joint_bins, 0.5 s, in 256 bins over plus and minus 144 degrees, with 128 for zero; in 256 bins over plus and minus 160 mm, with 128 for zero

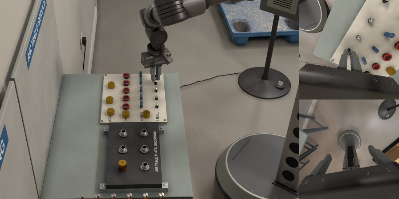R joints 122 10 -84 137 -73 29 -137, 310 -66 1236, 0 0 -100, 0 -100 0, 110. L joints 81 64 -117 104 -57 -11 -85, 406 465 896, 0 0 -100, 52 85 0, 11. Torso joints 868. Camera -546 1775 2088, 47 -62 -63, -80 -60 1

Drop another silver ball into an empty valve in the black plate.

128 128 128 128 128 128 128 255 134 137 127 126 124 132 118 20 129
